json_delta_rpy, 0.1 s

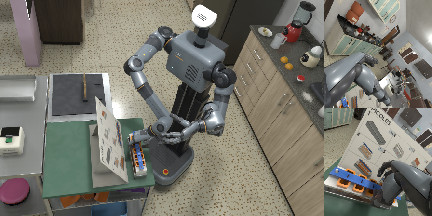R 543 71 1007, 3 0 -100, 67 -74 2, 23, tips 17 19 108, 26 73 109, 6 44 75, -13 40 66. L 556 217 1363, 34 -93 -16, -92 -36 14, 96, tips 17 13 122, 29 -106 123, 6 -107 125, -18 -107 121. Base. Camera 1258 572 2351, -58 -33 -75, -65 74 17

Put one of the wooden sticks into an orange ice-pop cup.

{"right": {"grip": 0.35, "thumb": {"thumb_x": -0.5, "thumb_y": -8.0, "thumb_z": 6.6}, "index": {"index_x": 0.5, "index_y": 9.2, "index_z": 6.8}}}
